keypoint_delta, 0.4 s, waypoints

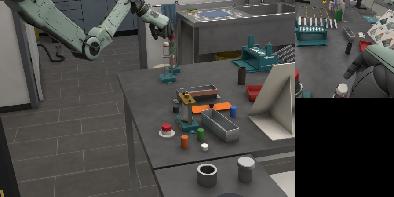R 55 420 1675, 14 92 37, 92 2 -40, 36, tips 20 19 149, 19 95 150, 8 53 87, -14 48 78. Base. Camera 647, -2 41 91, 100 5 0

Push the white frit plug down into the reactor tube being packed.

R495493538466515449474518445t500498500i500501500m500500502r500500502 B500500500
